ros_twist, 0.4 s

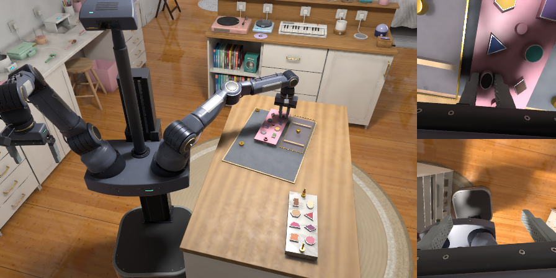R 395 -203 1285, 0 0 -100, 0 -100 0, 110. L -279 728 925, 0 0 -100, -34 -94 0, 24. Base. Camera 1144 317 1983, -76 1 -65, 2 100 -1

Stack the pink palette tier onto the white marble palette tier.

right_twist: {linear: {x: 0.000, y: 0.001, z: 0.000}, angular: {x: 0.00, y: 0.00, z: 0.00}}
right_gripper: {position: 0.110}
left_twist: {linear: {x: 0.009, y: -0.010, z: 0.055}, angular: {x: 0.01, y: 0.01, z: 0.43}}
left_gripper: {position: 0.029}
cmd_vel: {linear: {x: 0.000, y: 0.000}, angular: {z: 0.000}}
